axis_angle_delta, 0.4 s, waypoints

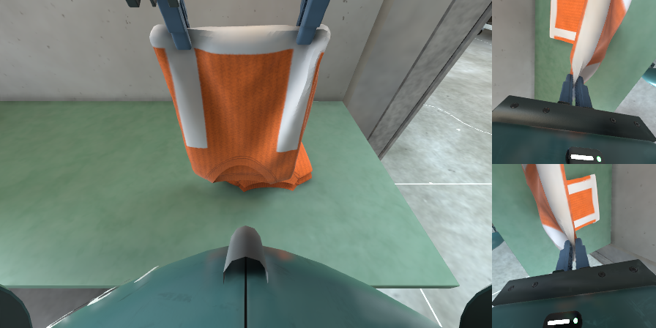R 419 -81 1211, 44 1 -90, 90 2 44, 8. L 415 87 1205, 44 2 -90, -90 -2 -44, 7. Base. Head 0 48. Camera 108 0 1282, 67 0 -74, 0 -100 0

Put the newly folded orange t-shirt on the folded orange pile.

right position: 0.0 -0.1 0.0; gripper: 0.8
left position: 0.0 0.0 0.1; rotation: 0.50 -0.32 -0.80 0.1; gripper: 0.5
base: 0.4 -2.6 0.0
